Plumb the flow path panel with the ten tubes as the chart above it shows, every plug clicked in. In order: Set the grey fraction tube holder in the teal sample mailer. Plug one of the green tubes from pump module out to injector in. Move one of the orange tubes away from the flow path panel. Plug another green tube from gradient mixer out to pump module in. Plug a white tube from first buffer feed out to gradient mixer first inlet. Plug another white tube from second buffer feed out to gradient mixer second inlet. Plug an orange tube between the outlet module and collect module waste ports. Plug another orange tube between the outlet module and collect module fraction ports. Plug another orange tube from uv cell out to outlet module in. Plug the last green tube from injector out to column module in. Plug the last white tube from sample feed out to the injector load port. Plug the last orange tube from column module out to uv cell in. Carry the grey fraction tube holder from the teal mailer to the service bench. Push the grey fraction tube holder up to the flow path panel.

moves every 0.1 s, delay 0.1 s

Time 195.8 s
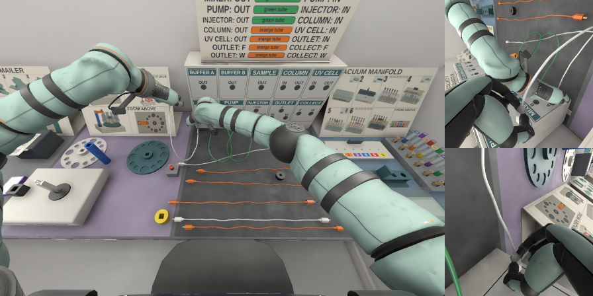C552 R471618380519568571403526501004t516527591i516548592m506538553e539566303 L457573354483569571403474501004t516473591i516452592m505462552e385552285 E500546

hold
hold
R502498498
hold
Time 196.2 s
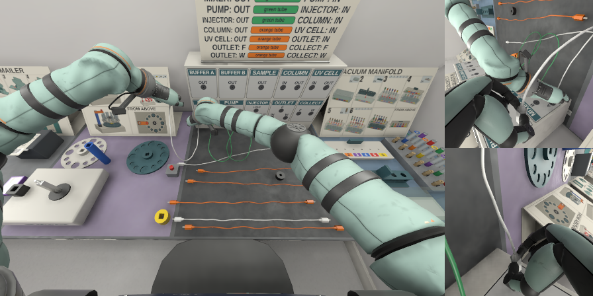C552 R472619380519568571403526501004t516527591i516548592m506538553e539566303 L457573354483569571403474501004t516473591i516452592m505462552e385552285 E500546

R502498499
R502497501
R502497502
R501497502
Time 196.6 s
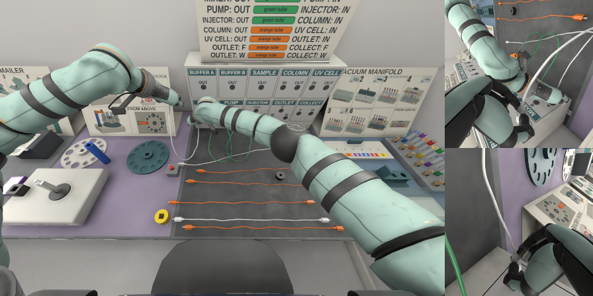C552 R472618381519568571403526501004t516527591i516548592m506538553e538566303 L457573354483569571403474501004t516473591i516452592m505462552e385552285 E500546

R501498501
R501498500
R502498501
R502498502
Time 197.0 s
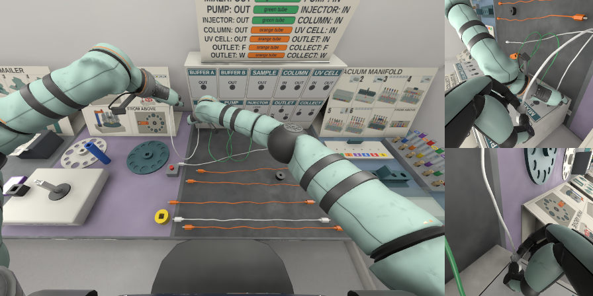C552 R472618383519568571403526501004t516527591i516548592m506538553e536566302 L457573354483569571403474501004t516473591i516452592m505462552e385552285 E500546

R502498501
R501497501
R502497501502500500500t500510495i501491495
R502498501506499500500t499512494i501490494
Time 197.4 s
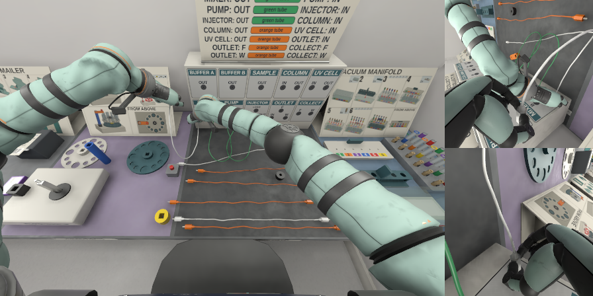C552 R472618384519567572403526501004t517527591i516548591m506538553e535566302 L457573354483568571403474501004t516473591i516452592m505462552e385552286 E500546

R503498500511497500500t500513493i502489493
R503499499514496500500t500515493i503487493
R503499499516496500500t500516492i503486492
R503499499517496500500
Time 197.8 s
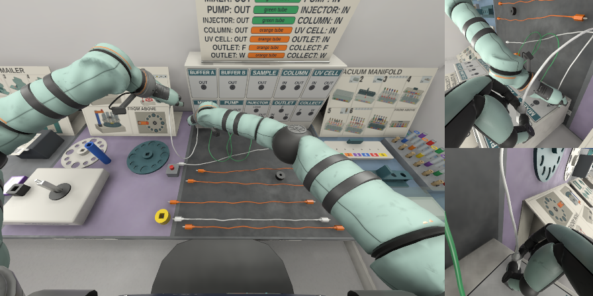C552 R472617384515552584403526501003t518527591i515548591m506538553e542569303 L457573354483569571403474501004t516473591i516452592m505462552e385552286 E500546

R502499499516495500500t499516491i503486491
R502498500514496500500
R502498500510497500500
R502498500505498500500
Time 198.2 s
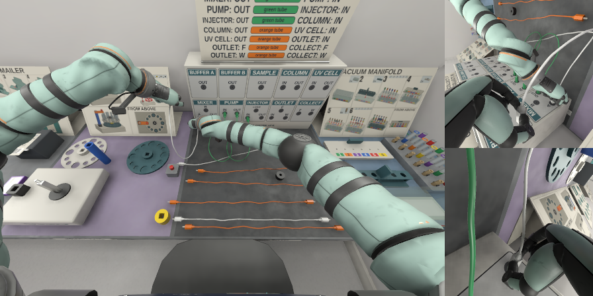C552 R471617384510535593403526501003t518527591i516548592m506538553e546575302 L457573354483569571403474501004t516473591i516452592m505462552e385552286 E500546

hold
R501498500501500500500
hold
hold
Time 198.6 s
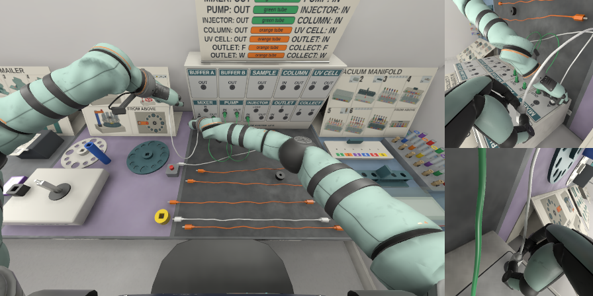C552 R471617384510533594403526501003t518527591i516548592m506538553e546576302 L457573354483569571403474501004t516473591i516452592m505462552e385552285 E500546

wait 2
R502497500500499500500t499518489i504483488
R502496501500497500500t500524483i505478482
R502497502t500525482i505477481
R502497503t500526482i506477481
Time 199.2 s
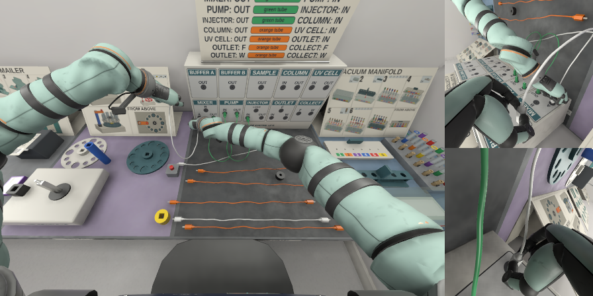C552 R471617384507534594403526498003t518527591i515548592m506538553e547575302 L457573354483569571403474501004t516473591i516452592m505462552e385552286 E500546

R502498504500500500500
R502498505500500499500
R502498506500500492500
R502499505500500485500e481477503
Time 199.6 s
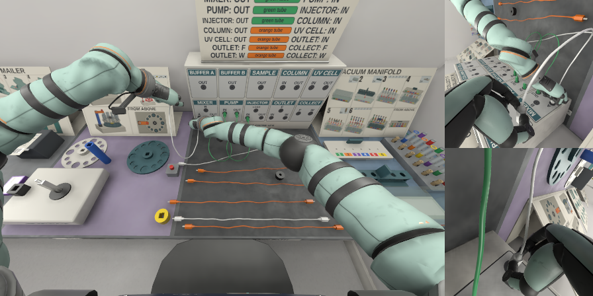C552 R471617385508534594404528498003t518528591i515548592m506538553e545573303 L457573355483568571403474501004t516473591i516452592m505462552e385553286 E500546

R502499505500500482500e477477502
R502499505500500482500e475482499
R502499506500501481500e473488496
R502498505500501482500e474492494
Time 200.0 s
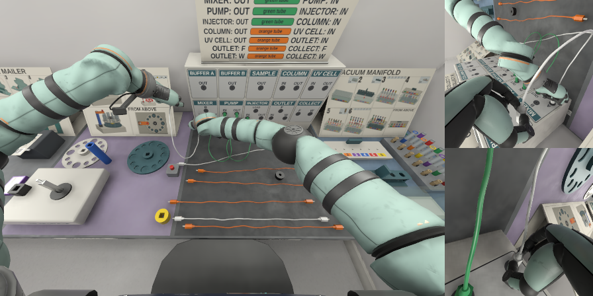C552 R472618386518530594417555498003t517528591i515548592m506538553e536566303 L457574355483568571403474501004t516473591i516452592m505462552e385553286 E500546

R502499503500500489500e484497495
hold
hold
hold
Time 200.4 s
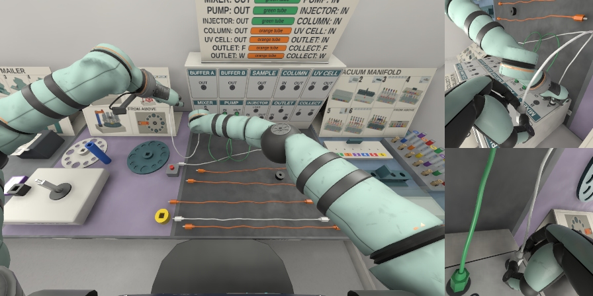C552 R472617386520528594422563498003t517528591i515548592m506538553e532565302 L457573355483568571403474501004t516473591i516452592m505462552e385553286 E500546

hold
hold
R501499499t502526481
hold
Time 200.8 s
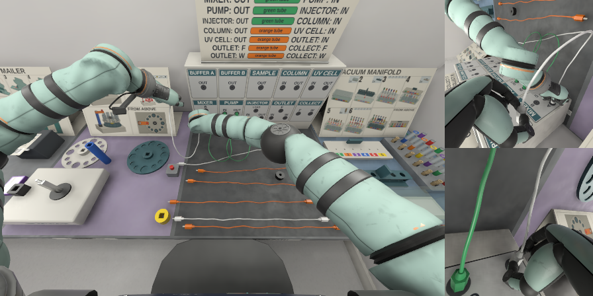C552 R472617386520528594422563498003t517528591i515548592m506538553e532564302 L457573355483568571403474501004t516473591i516452592m505462552e385553286 E500546

hold
hold
R501498499
hold
hold
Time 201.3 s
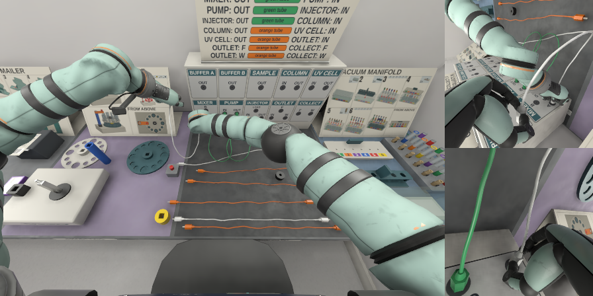C552 R472617385520528594422563498003t518528591i515548592m506538553e533564302 L457573354483569571403474501004t516473591i516452592m505462552e385553286 E500546

hold
Rt502525482i506477482
Rt500513493i502487493
Rt500499500i500499500
Ri499501500
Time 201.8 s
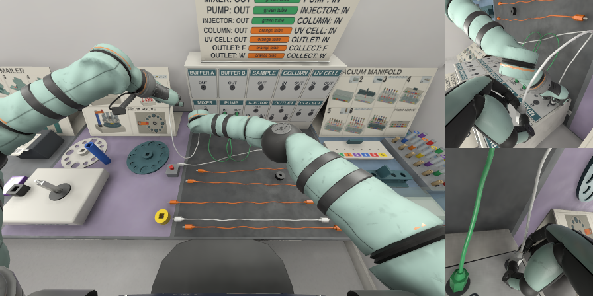C552 R471617385520528594422563498003t518527591i517548592m506538553e533564302 L457573354483568571403474501004t516473591i516452592m505462552e385553286 E500546

Rt500498500i499502500
Rt500498500i499503500
Rt500497500i499504500
Rt498495500i499506499m500499504
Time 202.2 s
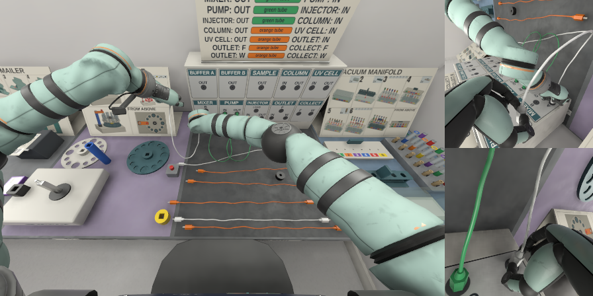C552 R472617385520528594422563498009t517524591i515552592m506538553e533564302 L457573354483569571403474501004t516473591i516452592m505462552e385553285 E500546

Rt498498499i500504499m500500505
Rm500500505
Rt499501500m499500505 Lt500493497i501508495
Rt499501500
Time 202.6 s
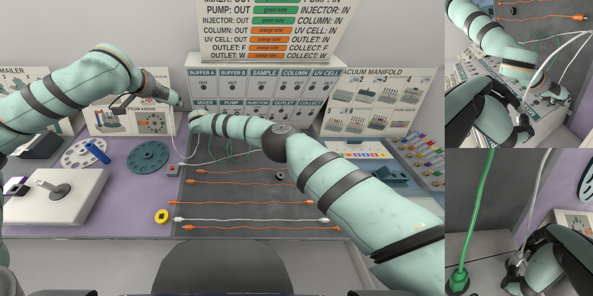C552 R472617385520528594422563498011t516523590i515555591m506538559e533564302 L457573354483569571403474501004t516473591i515452592m505462552e385552285 E500546

Rt499501500m500499504
R502498498500500501500
R503498500500500502500
R503498499500500504500
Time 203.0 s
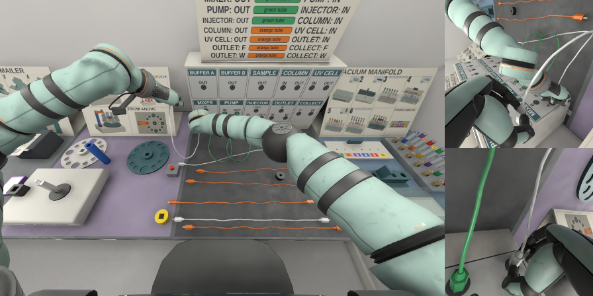C552 R472617386520529594421561498010t515523590i515555591m506537562e533564302 L457573354483569571403474501004t516473591i515452592m505462552e385552285 E500546

R502498496500501506500
R502498494501501509500
R502499492501500513500
R502499491501501515500
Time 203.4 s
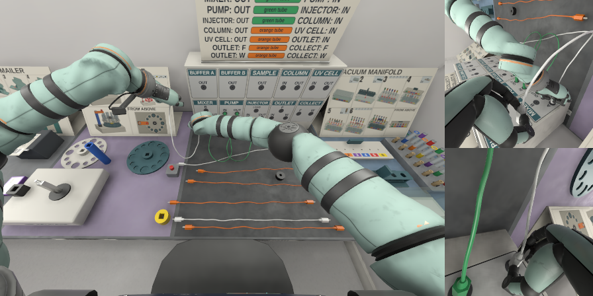C552 R472618383516531594412548499010t515523590i515555591m506537562e540566303 L457573354483569571403474501004t516473591i515452592m505462552e385552285 E500546

R502499490501501515500
R502498491501500513500
R502498492500500512500
R501499494500501509500
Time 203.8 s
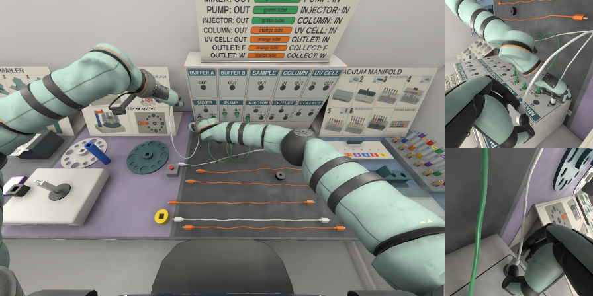C552 R472618380511533594405530501010t515523590i515555591m506537562e548572303 L457573354483569571403474501004t516473591i515452592m505462552e385552285 E500546

R501499496501501506500
R501499497501500503500
hold
hold
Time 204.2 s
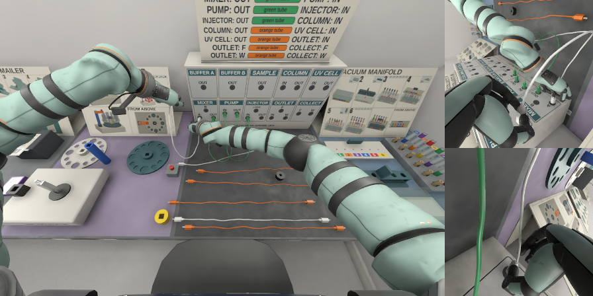C552 R472618380510533594404526501010t515523590i515555591m506537562e550575302 L457573354483569571403474501004t516473591i515452592m505462552e385553285 E500546

R501497500t500503500i500497500
Rt500505500i500495500
R501497500t500504500
Rt500503500i500496500
hold
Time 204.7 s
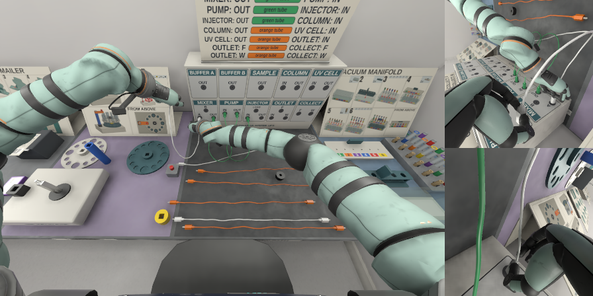C552 R472617380510533594404526501004t515528591i515551591m506537562e549574302 L457573354483569571403474501004t516473591i515452592m505462552e385552285 E500546

R502499500
R502498501t500498500
R501498502t500503498i501495498m500500499
R501498501t499500500i500500501m499500500
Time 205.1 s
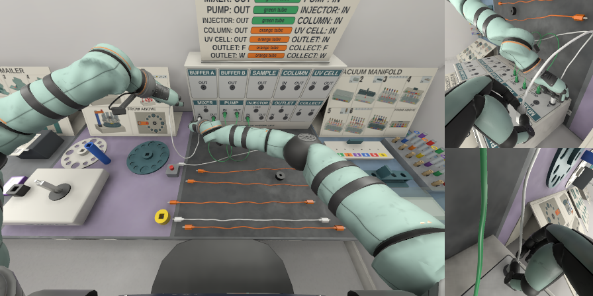C552 R472617381510533594404526501002t515528590i515548591m506537562e549574302 L457573354483569571403474501004t516473591i515452592m505462552e385552285 E500546

R501497500t500503499i500497499
Rm500500498
R502498502t501504499i501496499
Rm500500497
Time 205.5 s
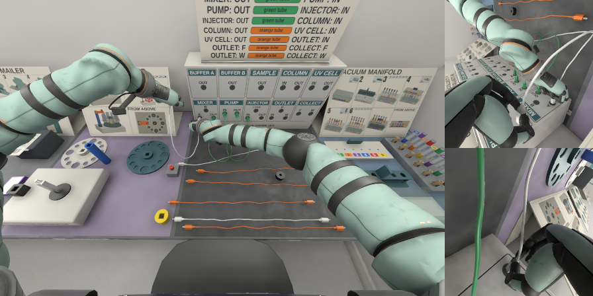C552 R472617381510533594404526501001t515528590i515548591m505537561e549574303 L457573354483568571403474501004t516473591i515452592m505462552e385553286 E500546

R502499504
Rm500500498
R503500505m500500498
R503500506m500500498
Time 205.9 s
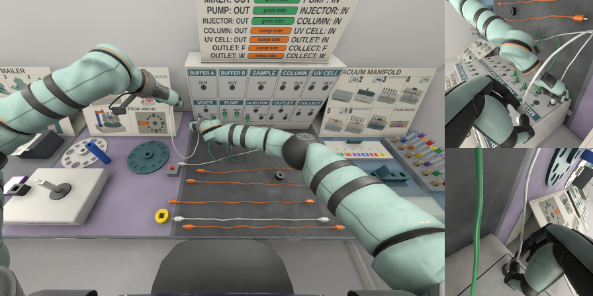C552 R472617382510533594403526501001t515528590i516548591m505537558e548574303 L457573355483568571403474501004t516473591i515452592m505462552e385553286 E500546

Rm500500498
Ri500497499
hold
hold
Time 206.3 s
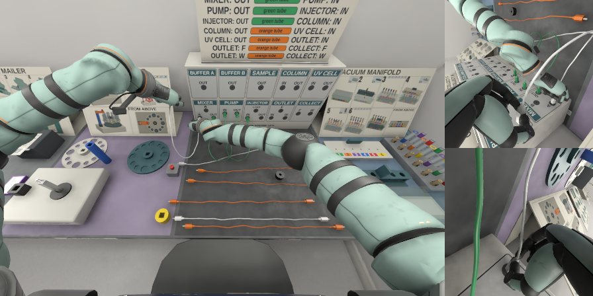C552 R472617382510533594403526501002t516528590i516548591m505537556e548574304 L457573355483568571403474501004t516473591i515452592m505462552e385553287 E500546

hold
R504499504t500505498
Rt500506498i500496500
Rt500506497
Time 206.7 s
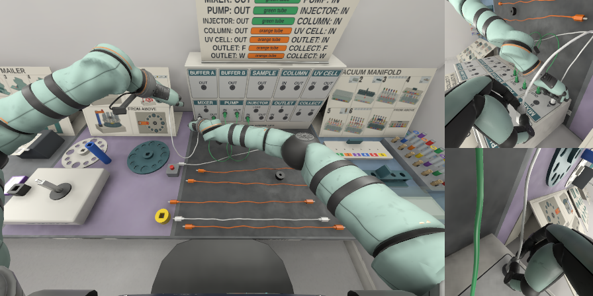C552 R472617382510533594403526501002t515528590i516547590m505537556e548574303 L457573355483568571403474501004t516473591i515452592m505462552e386553286 E500546

R505500505t500507497
R505500506t500508496i501495499m500501499
R505500507
R505500508t500509496i501494499m500501498
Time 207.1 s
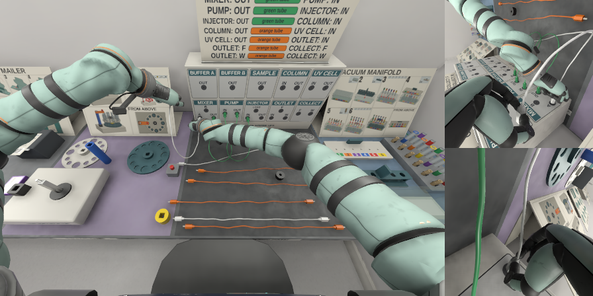C552 R472617383509533594403526501002t515528590i516547589m505537555e548574304 L457573355483568571403474501004t516473591i515452592m505462552e386553287 E500546

R505500509
R505501510t500510495i501492498
R505501511t500511495
R505501511i501492498
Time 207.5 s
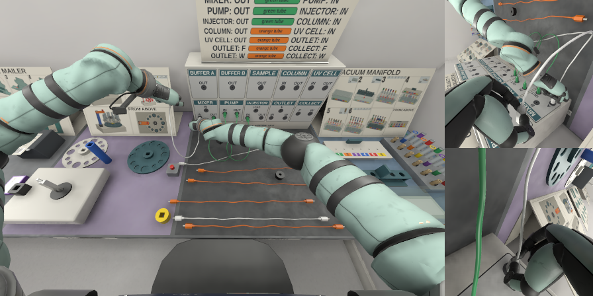C552 R472617384509533594403526501002t516527590i516547588m505538554e547574304 L457573355483568571403474501004t516473591i515452592m505462552e386553287 E500546

R505501509t500512494i501492498
R505501510i501491498
R505501510t500513494
Rt501514494
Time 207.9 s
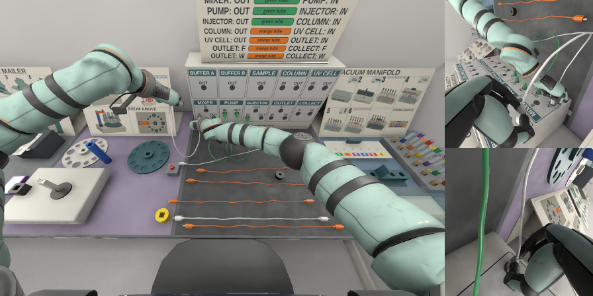C552 R472617385509533594403526501002t516527590i516546588m505538554e546573304 L457573355483568571403474501004t516473591i515452592m505462552e386553287 E500546

Rt501515493i502490497
hold
R505501509t500512495i501492498
R504500507t500504499i500497500 L504500502
R503499504t500499500i500501500 L507500502
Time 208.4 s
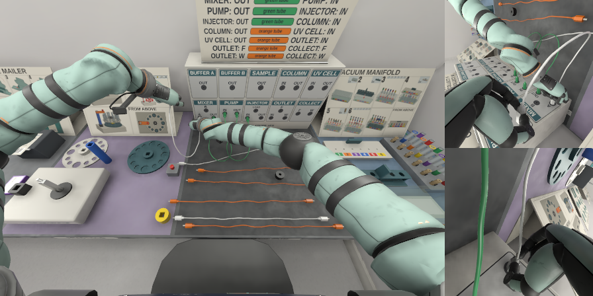C552 R472617385510533594403526501003t516527590i516546588m505538554e547573304 L458573355483568571403474501004t516473591i515452592m505462552e386553287 E500546

R502499501t500498500 L512500502500500501500
R501498498t500498500i500502500 L518499501
R501497493t500497500i500503501 L524498499
R501495487t499495500i498508502m500500501 L529498499
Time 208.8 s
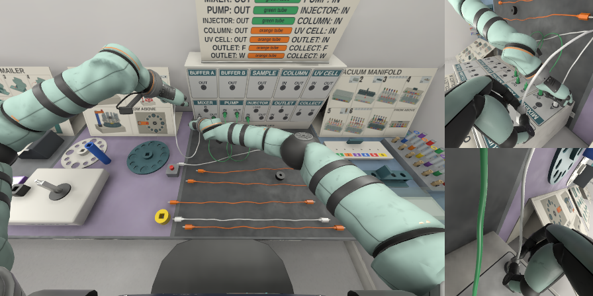C552 R472617383510533594404526501005t516525590i516547587m505538554e548574302 L463574355482568571404473501004t516474591i515452592m505462552e390553290 E500546

R500488478i498508503m500499504 L532499502
R501481472t499498501i499507503m500500505e517495503 L532500506
R510478470496501500500i499504502m500500505 L527503514t499492496
R521478471492502500500m500500504 L521505523t500490495i502509495
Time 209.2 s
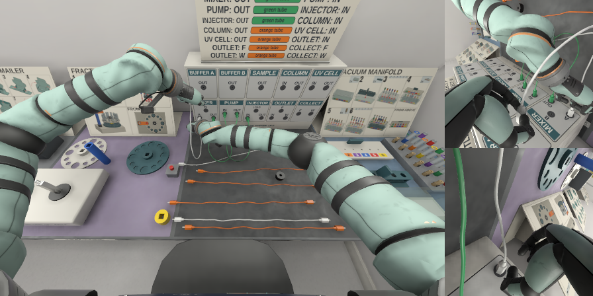C552 R473611372511535593404526501013t515521590i515557591m505537559e556572304 L478575359482568571404473501004t515474591i515452592m505462552e401554298 E500546

R533481475488503500500m500499503 L512507529t500489495i502510494
R541485479485504500500 L505507531t500487494i502511493
R544486480484505500500m500500501 L501506529t501486493i503513492
R543486480485505500500m500500501 L500505526t501484491i502514490
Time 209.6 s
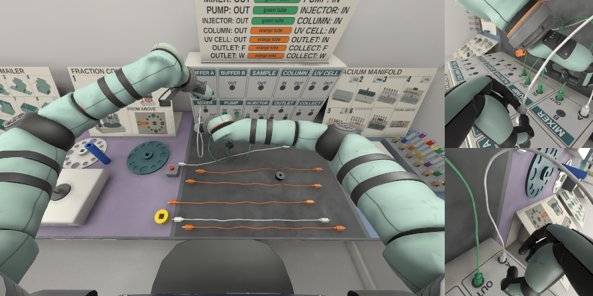C552 R489605361515553584403526501013t515521591i514557591m505536562e573564304 L481579372482569570404473502004t514473591i517452592m505462552e409556302 E500546

R539487482486504500500 L499503522i501515490
R533490485487503500500 L499501517t502484491
R523493489491503500500 L500500511
R514495493494502500500 L500499507t502486492i502513491
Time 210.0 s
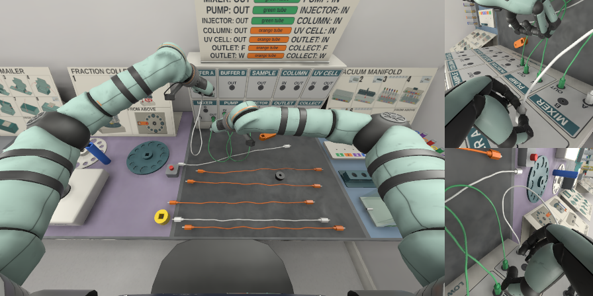C552 R502601355518566573403526501013t515521591i514557591m505536562e586556301 L481580380482569571404473501004t514473591i516452592m505462552e414557304 E500546

R507496497 Lt501490495i501509494
Lt501492497i501507496
Lt501492496
hold
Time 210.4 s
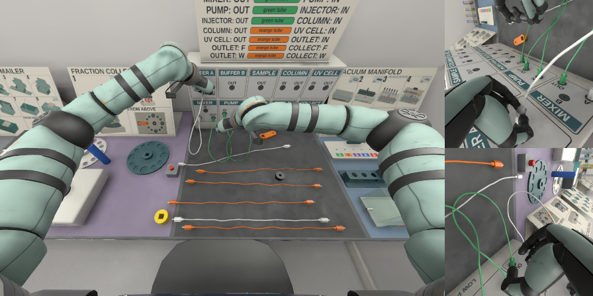C552 R505601354519568571403526501013t515521591i514557591m505536562e587555301 L481580381482568571404473501004t514473591i516452592m505462552e415557304 E500546

hold
hold
R500499499
R500499500
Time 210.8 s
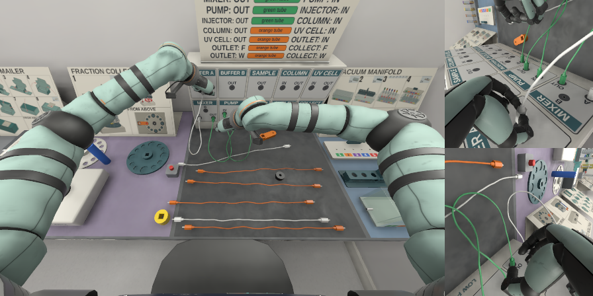C552 R505601354519568570403526501013t515521591i514557591m505536562e587555301 L481580381482568571404473501004t514473591i516452592m505462552e415557304 E500546

hold
hold
hold
L499498500
L498497500
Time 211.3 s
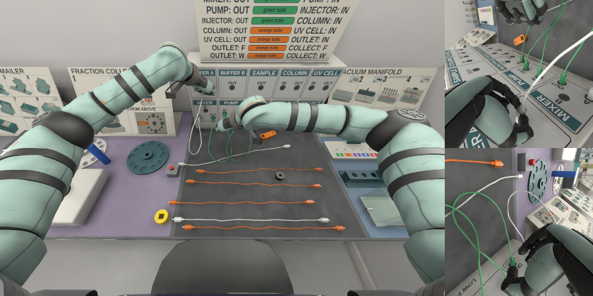C552 R505601354519568570403526501013t515521591i514557591m505536562e587555301 L481580381482568571404473501004t514473591i516452592m505462552e415557304 E500546

L498497500
hold
L500499500
L500499501
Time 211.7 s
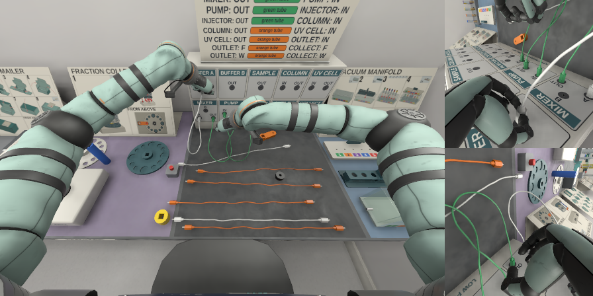C552 R505601354519568570403526501013t515521591i514557591m505536562e587555301 L480580382482568571404474501004t514473591i516452592m505462552e415557304 E500546

R500499499 L500498502
L500498502
L500498502500498500500
L501498502502497500500t502491496i501509495
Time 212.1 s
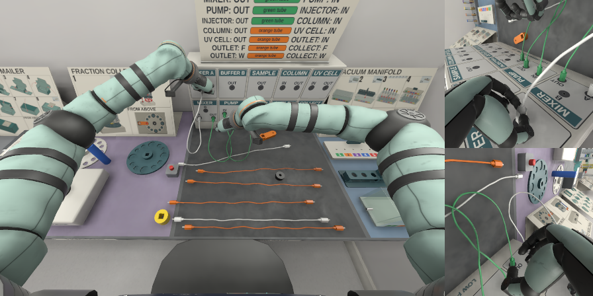C552 R505601354519568571403526501013t515521591i514557591m505536562e587555301 L480580383481568571404474500004t515473591i516452592m505462552e416557304 E500546

L500498502506499500500t502489495i501510494
L499499501509502500500t501487494i501512493
L499499501513503500500t501486493i502513492
L499499500516504500500t500485492i502514491
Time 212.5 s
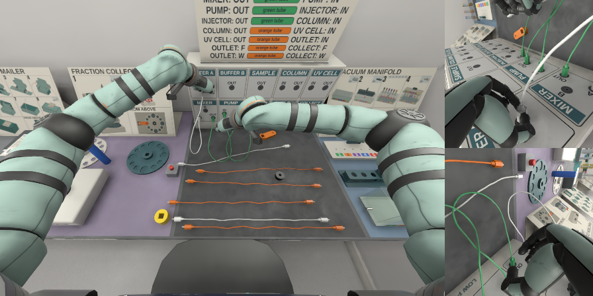C552 R505601354519568571403526501013t515521591i514557591m505536562e587555301 L481579384483556581403474498004t517473591i517452592m505462552e413560303 E500546

L499499500517505500500t500484491i501515490
L499499500516505500500
L499498500514504500500
L499498500512503500500
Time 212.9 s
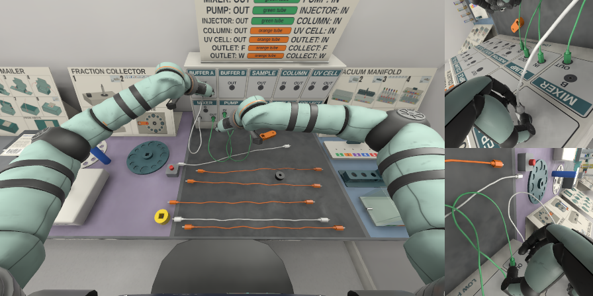C552 R505601354519568570403526501013t515521591i514557591m505536562e587555301 L481579384488539591403474499004t517473591i516452592m505462552e408566300 E500546

L499498500508502500500
hold
hold
hold
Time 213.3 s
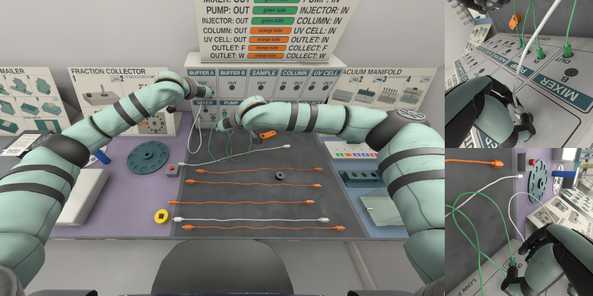C552 R505601354519568571403526501013t515521591i514557591m505536562e587555301 L481579384490533594403474499004t517473591i516452592m505462552e407569299 E500546

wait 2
L499497500500501500500t500478486i504520485m500501501
L499497501t501475482i505522481
L499497502500501500500t501474482i505523481
L499498503
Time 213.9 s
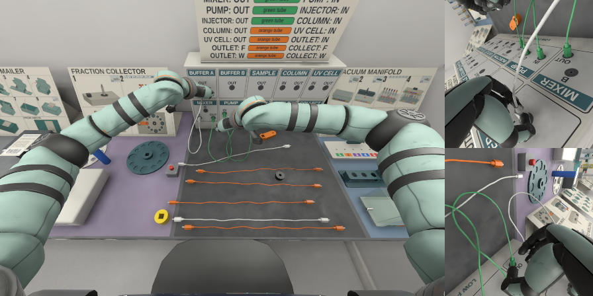C552 R505601354519568571403526501013t515521591i514557591m505536562e587555301 L481579384492533594403474500003t518473591i516452592m505463553e407568299 E500546

L499498504
L499498505500500501500
L499499506500500508500
L499499506500500515500
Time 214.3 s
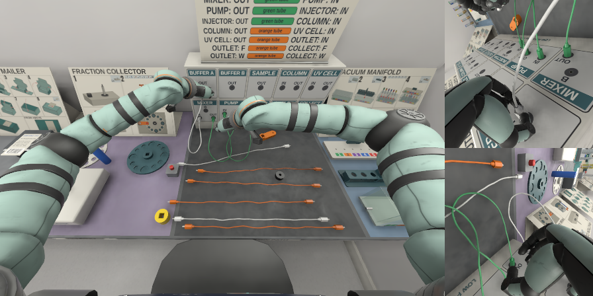C552 R505601355519568571403526501013t515521591i514557591m505536562e587555302 L481579385491533594404472501003t518472591i516452592m505463553e408567300 E500546

L499499506501499518500
L499499506501499518500
L499499506500500518500
L499499506500500518500
